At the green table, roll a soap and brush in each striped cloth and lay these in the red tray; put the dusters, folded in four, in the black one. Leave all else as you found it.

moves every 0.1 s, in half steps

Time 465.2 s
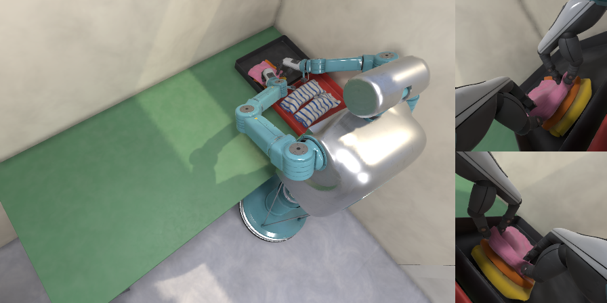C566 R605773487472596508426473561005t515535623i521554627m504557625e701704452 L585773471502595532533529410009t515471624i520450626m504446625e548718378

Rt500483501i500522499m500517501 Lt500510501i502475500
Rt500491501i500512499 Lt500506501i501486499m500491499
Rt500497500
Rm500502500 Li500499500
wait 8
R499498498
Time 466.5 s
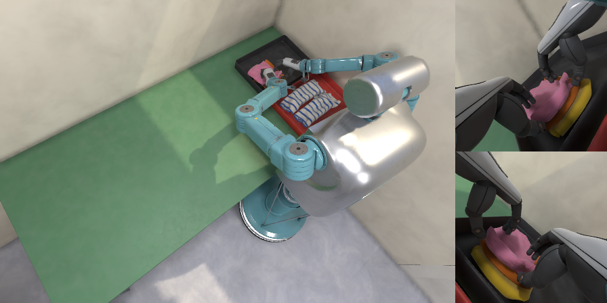C566 R605773487472596508426473561039t515520624i521575625m504574625e701704452 L585773471502595532533529410040t515481625i521426626m504426625e548718378

hold
hold
hold
R501494497 L501494497
R502488495 L502488495
R503478494e507478505 L502478492e486486503
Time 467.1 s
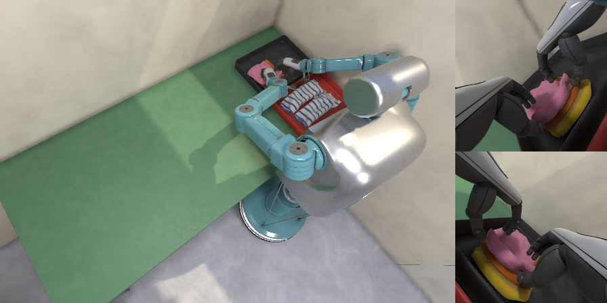C566 R605772486472596508426473561039t515520624i521575625m504574625e702703452 L585773471502595532533529410040t515481625i521426626m504426625e547718378

R505470493499500498500e508472507 L501470490
R503462494 L497462490497500499500
R500458496496500497500 L493456490496500497500
R491454500496500497500 L481452494496500497500
R483450507496500497500 L471452497496500497500
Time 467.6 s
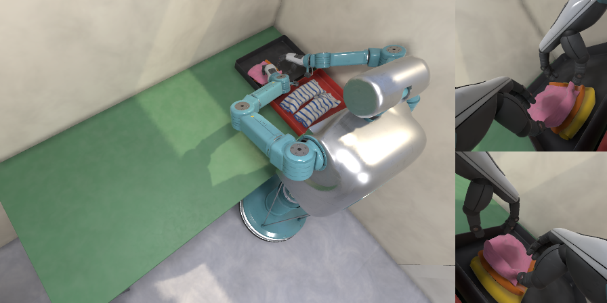C566 R605762485474596507425475562039t515520624i521575625m504574625e703695454 L584762468503595530533527410040t515481625i521426626m504426625e541712378

R477448512495500496500 L464450501495500496500
R475450513495498496500 L464450501495500496500e468462495
R479456511496500497500 L467456502496500497500
R484468509497500499500 L474466503
R490482503 L487482500
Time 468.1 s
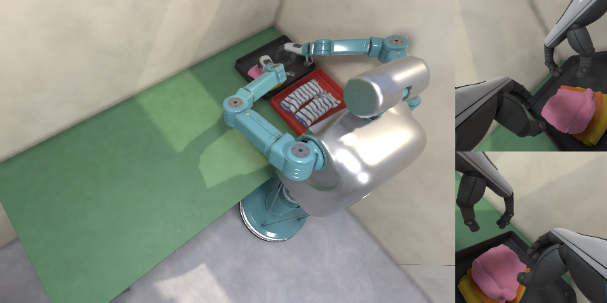C566 R600750488476597503425479562039t515520624i521575625m504574625e698686457 L575750469505596527534524409040t515481625i521426626m504426625e534704376

hold
L500500500
hold
hold
Re502512499
Re504532495
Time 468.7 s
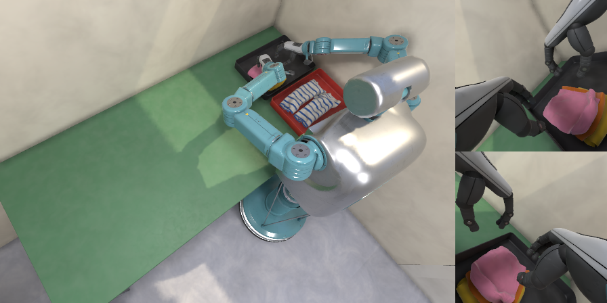C566 R599749488476597503425479562039t515520624i521575625m504574625e698687457 L575749468505596527534524409040t515481625i521426626m504426625e533704376

Re507548492
Re508550489
Re505550488
Re502550487
Re500548487
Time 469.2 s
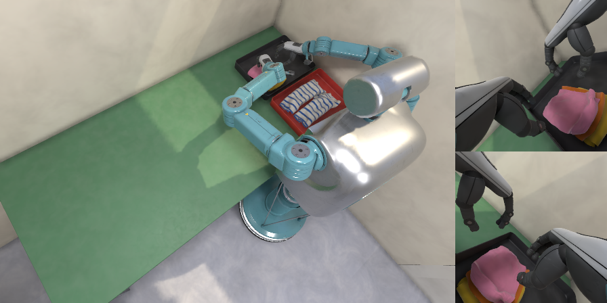C566 R599749488476597503425480562039t515520624i521575625m504574625e700700454 L575749468505596527534524409040t515481625i521426626m504426625e533704376

Re498550483
Re494554480
Re491554480
Re488554477
R498500501e482554475
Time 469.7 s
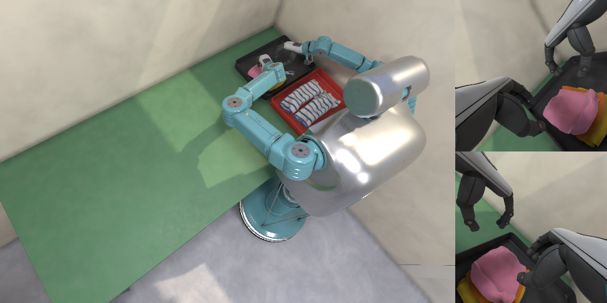C566 R599749488476597503424480562039t515520624i521575625m504574625e698713449 L575749469505596527534524409040t515481625i521426626m504426625e533704376

Re480554475
Re476554472
Re472552470
Re479534477
hold
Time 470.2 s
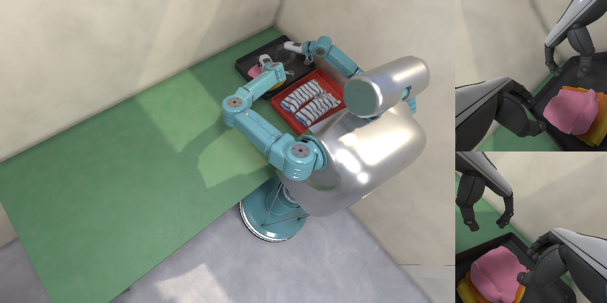C566 R599749488476597503425479562039t515520624i521575625m504574625e693726442 L575749468505596527534524409040t515481625i521426626m504426625e533704376

hold
R503502501t500499500m500501500 L501502502499500498500
R505510502499500498500t500497500i500503500m500503500 L506510503496500497500t500503500i500497500m500497500
R507520501495500496500 L514520509496500497500
R510530501494500494500 L522530511494500497500
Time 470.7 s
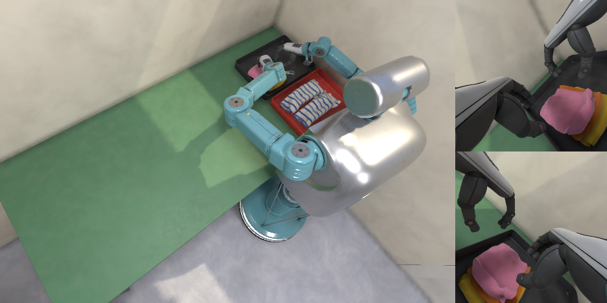C566 R600751488477597502424481563043t515518624i521577625m504576625e693727441 L576751469507597525534522408044t515483625i521424626m504424625e535705377

R511536503494500494500 L527536513493502495500
R514540504493500495500t500499500 L528538514493502495500
R513540502493500495500 L527540513494500494500
R512540501493500495500 L525544509494500494500
R511540499493500495500 L519544506493500495500e528512510
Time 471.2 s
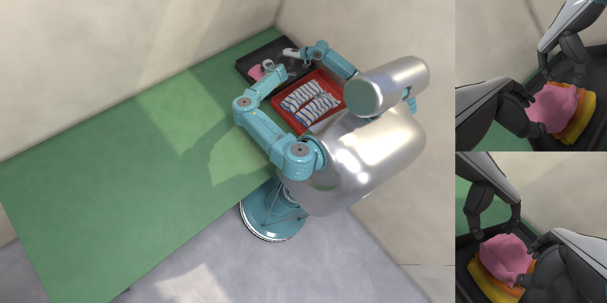C566 R604762488482598495423489563045t515517624i521577625m504577625e693728440 L584762472512597519534514407046t515484625i521423626m504423625e544709381

R508536498494500494500 L514540504493500495500e522508506
R505528497495500496500 L510530501495500496500e515508503
R504514498 L506516499
R502504499
L500500500
hold
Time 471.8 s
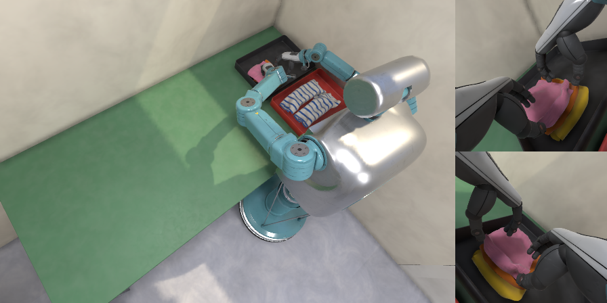C566 R605768488485599492423494564045t515517624i521577625m504577625e693729439 L586768473515598515534509407046t515484625i521423626m504423625e547711382

L500502500
R500504500 L500506500
R500510500 L500510500
R497516499 L500516500
R497518499499500498500 L500522500499500498500
